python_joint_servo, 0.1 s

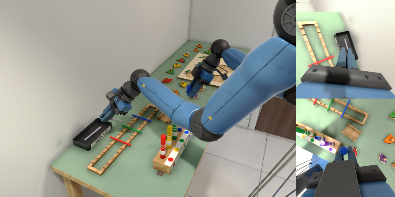R joints -12 10 103 20 -93 -43, 530 -41 149, 24 40 -89, 86 -51 0, 17. L joints -1 21 77 -35 -74 -87, 649 326 123, 39 54 -75, 92 -14 37, 7. Torso joints 707. Base. Camera -61 659 707, 66 -52 -54, -62 -78 -1
right.servo_j([-0.212, 0.173, 1.792, 0.348, -1.619, -0.743])
right.gripper.move(0.017)
left.servo_j([-0.021, 0.362, 1.342, -0.609, -1.296, -1.526])
left.gripper.move(0.007)
torso.move(0.707)
base.move(0.000, 0.000, 0.000)

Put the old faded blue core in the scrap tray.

right.gripper.move(0.000)
left.servo_j([0.139, 0.535, 1.083, -0.343, -1.261, -1.499])
left.gripper.move(0.005)
